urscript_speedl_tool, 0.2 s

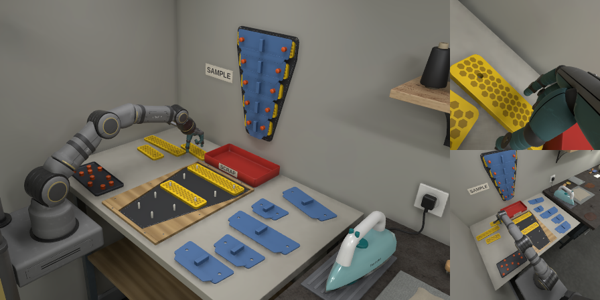R -96 773 1577, -4 100 7, 73 -2 68, 45, tips 13 -1 104, 13 78 105, 5 36 62. Base. Camera 809, 2 44 90, 100 -4 0

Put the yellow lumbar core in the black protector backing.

speedl(in_tool([0.031, 0.048, 0.022, -0.01, 0.12, 0.07]), a=5)
rq_move(110)
set_thumb([0.000, 0.000, 0.000])
set_index([0.000, 0.006, 0.000])
set_middle([0.000, 0.000, 0.000])
set_base([0.000, 0.000, 0.00])
